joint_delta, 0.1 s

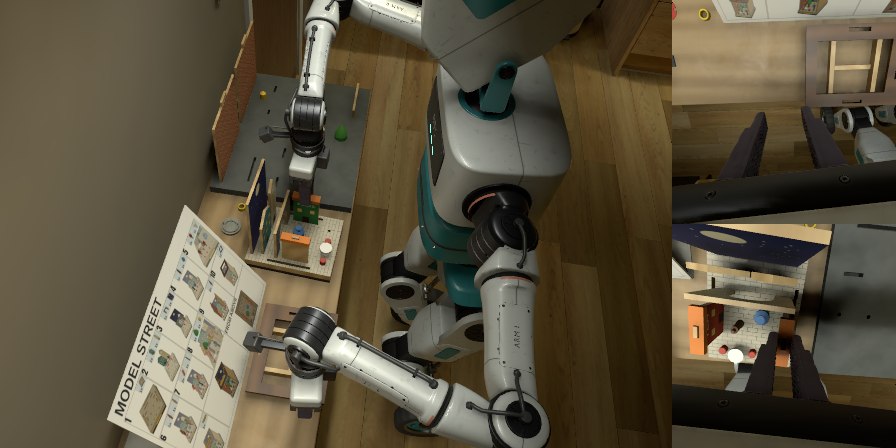R joints 101 20 -104 108 97 -78 96, 383 -40 108, -1 -1 -100, -18 -98 1, 17. L joints 102 88 -95 113 93 -96 25, 360 440 158, 0 0 -100, 0 -100 0, 45. Torso joints 358. Base. Camera 360 806 1207, -3 -57 -82, -100 -3 6

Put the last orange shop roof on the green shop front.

R494498496499493505502492 B500500500
